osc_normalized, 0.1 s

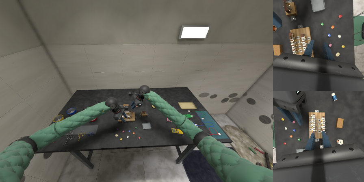R 709 42 161, 3 47 -88, 96 24 16, 24. L 616 102 107, 2 -40 -92, -95 28 -15, 32. Camera 150 3 772, 79 0 -61, 1 -100 0

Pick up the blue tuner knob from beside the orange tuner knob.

[-0.102, -0.082, 0.064, -0.017, -0.062, 0.083, 0.57, -0.047, -0.032, -0.009, 0.057, -0.030, -0.090, 0.42]
